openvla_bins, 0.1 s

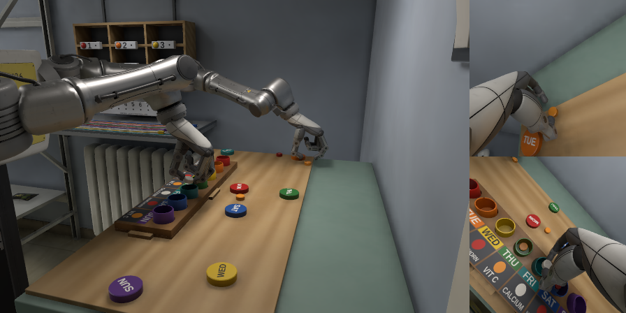R -109 56 806, -25 93 28, 97 25 3, 7, tips 17 35 122, 18 70 124, 7 47 74, -11 44 66. L 235 6 1109, 0 96 28, -99 -4 14, 18, tips 16 -27 123, 17 -75 124, 7 -47 80, -11 -44 71. Base. Camera 1208, 0 -96 -28

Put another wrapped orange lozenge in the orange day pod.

128 129 128 128 128 128 0 128 128 128 128 128 128 128 128 128 128 128 128 128 128 128 128 128 128 45 128 128 128 128 128 128 128 128 128 128 128 128 128 128 128
